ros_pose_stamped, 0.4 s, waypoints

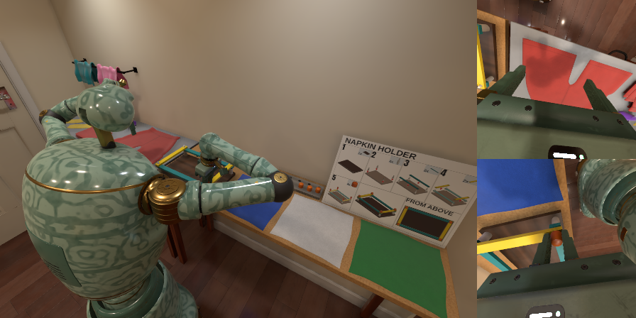R 381 -170 88, 2 18 -98, -100 6 -1, 21. L 431 356 190, 0 0 -100, 0 100 0, 110. Base. Camera -167 -610 687, 73 39 -57, 47 -88 0
right_pose: {position: {x: 0.3807, y: -0.1705, z: 0.0884}, orientation: {x: -0.681, y: 0.726, z: 0.060, w: 0.069}}
right_gripper: {position: 0.0211}
left_pose: {position: {x: 0.4313, y: 0.3557, z: 0.1899}, orientation: {x: 0.000, y: 1.000, z: 0.000, w: 0.000}}
left_gripper: {position: 0.1100}
base: {forward: 0.0000, left: 0.0000, turn_left: 0.000}

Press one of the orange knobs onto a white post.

right_pose: {position: {x: 0.3811, y: -0.1704, z: 0.0879}, orientation: {x: -0.682, y: 0.726, z: 0.059, w: 0.067}}
right_gripper: {position: 0.0000}
left_pose: {position: {x: 0.4322, y: 0.3554, z: 0.1897}, orientation: {x: 0.000, y: 1.000, z: 0.000, w: 0.000}}
